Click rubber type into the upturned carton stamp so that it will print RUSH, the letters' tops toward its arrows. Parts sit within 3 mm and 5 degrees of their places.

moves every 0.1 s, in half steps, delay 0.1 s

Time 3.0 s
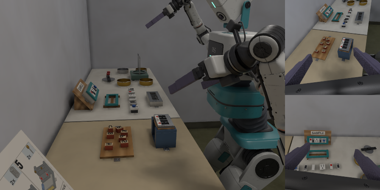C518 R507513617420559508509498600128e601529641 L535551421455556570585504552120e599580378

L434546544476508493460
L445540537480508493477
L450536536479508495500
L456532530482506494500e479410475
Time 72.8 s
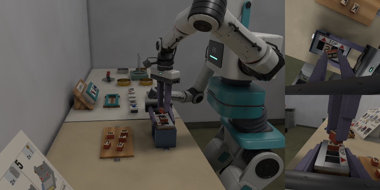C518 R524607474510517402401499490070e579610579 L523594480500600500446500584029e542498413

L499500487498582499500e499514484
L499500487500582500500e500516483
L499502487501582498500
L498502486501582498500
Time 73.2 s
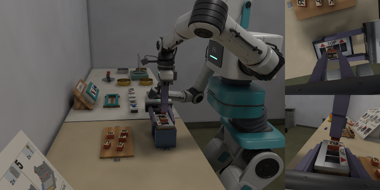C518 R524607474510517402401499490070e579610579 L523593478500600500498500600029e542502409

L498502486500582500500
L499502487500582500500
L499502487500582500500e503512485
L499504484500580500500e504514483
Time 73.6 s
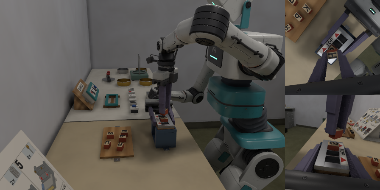C518 R524607474510517402401499490070e579610579 L523593475500600500563500578029e542507404

L499504484500578500500e506514482
L499506484501574498500e506514482
L499508484501558498500
L498510486500540500500
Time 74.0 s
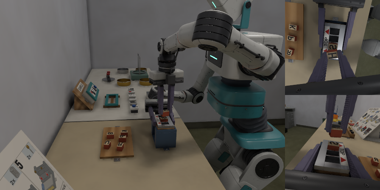C518 R524607474510517402401499490070e579610579 L524594471500600500596500529029e543509401

L499510492500520500500
L498508496500506500500
L498506499
L497506500
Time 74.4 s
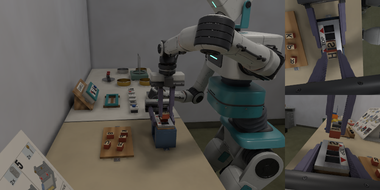C518 R524607474510517402401499490070e579609579 L524595469500600501599500511029e544511399

hold
hold
hold
L497514498
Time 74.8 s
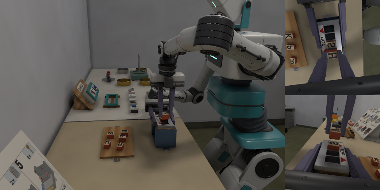C518 R524607474510517402401499490070e579609579 L524596470500600500599500511029e543512399

L497526498498502499500
L497528498
L497524498
L498522499
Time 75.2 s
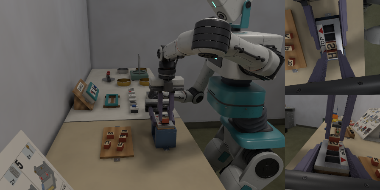C518 R524607474510517402401499490070e579609579 L524600469500600500599500510029e542513399

L498520499
L498518499
L497518500
L498522499
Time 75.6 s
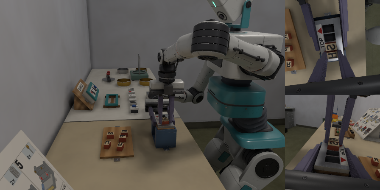C518 R524607474510517402401499490070e579609579 L524603469500600500599500510029e542515399

L498526499
hold
L498526499
hold
hold
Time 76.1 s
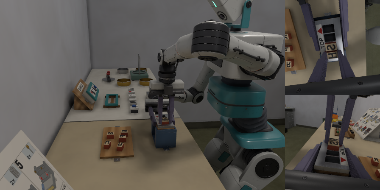C518 R524607474510517402401499490070e579609579 L524603469500600500599500510029e541515399

R499528502 L498514499
R499520502 L498506499501500498510
R499512502 L498504499500500500507
R499504502506500499516 L498504499500500500514
R499502502
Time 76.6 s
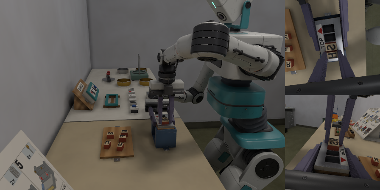C518 R524607474510517402401499490070e579610579 L524603469500600500599500510035e542515399

hold
hold
R502498501 L497496500
R500480507e497500500 L493478500
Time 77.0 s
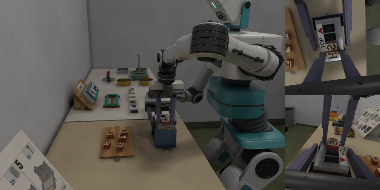C518 R523607474510519402401500490086e578609580 L524604469500600500599500510043e542515399

R497458518 L482458497500496503500e511476498
R495440535504502501500 L460450491501482508500
R492430553512506501500 L436454486504468515503
R489434568526514501500 L416468484508454523500
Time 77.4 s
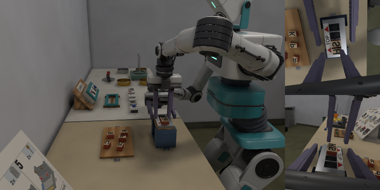C518 R523599478509521403400500490086e576608583 L519596468497600501599503516043e544511398

R486442576539522501500e456456565 L403482480514442529500
R487450584550526499500e440442560 L402498479518438533500
R485456590554530497500e427428551 L403510480521436532500
R483468589549530493500 L407522483527438531500
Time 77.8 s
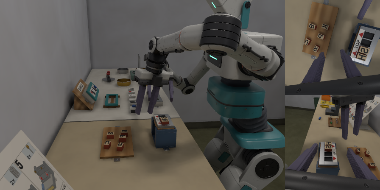C518 R520585495495547412400500506086e567598596 L499591464476597505582517555046e547511395

R483478583540524492500 L410532482531438532500
R487486567529516494500 L412544482534442532500
R492492549518510496500 L416552484535448530500e493552490
R496498527508504496500 L426558487533456523500e490556493
